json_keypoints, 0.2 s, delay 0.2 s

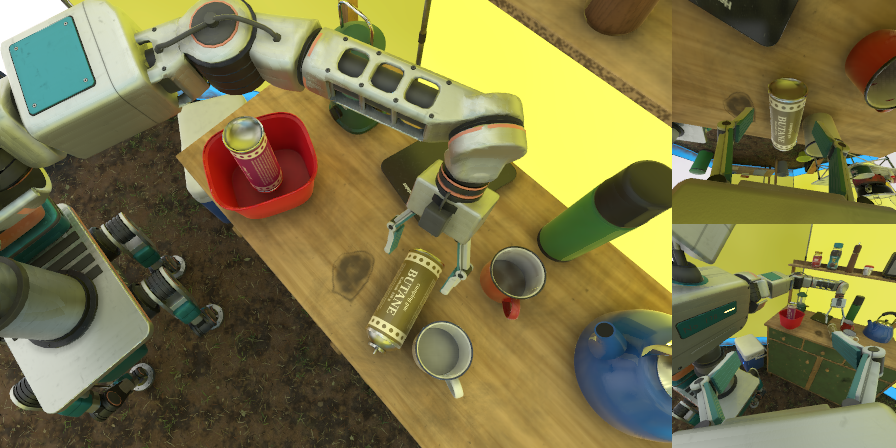R 467 -99 383, -37 88 -29, 84 45 29, 144. L 585 662 89, 15 -39 -91, 98 15 10, 100. Camera 637 492 741, -29 17 -94, 66 75 -7
{"right": {"points": [512.0, -204.7, 417.9, 398.2, -136.0, 359.2, 536.3, -61.8, 407.1]}, "left": {"points": [567.0, 708.7, 198.2, 643.6, 670.5, 95.0, 525.9, 653.0, 83.4]}}

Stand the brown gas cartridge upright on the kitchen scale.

{"right": {"points": [512.0, -204.6, 417.9, 398.1, -136.1, 359.3, 536.1, -61.7, 407.1]}, "left": {"points": [572.6, 724.2, 179.2, 648.9, 681.2, 77.8, 534.5, 646.5, 76.8]}}
